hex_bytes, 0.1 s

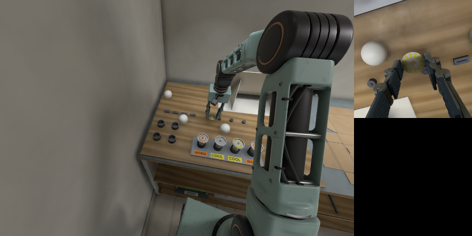R 196 595 523, 0 100 1, -98 -1 19, 41. Base. Camera 693, 0 77 64, 100 0 0

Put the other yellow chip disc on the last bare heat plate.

91D79B7A0800800800BD1800800800
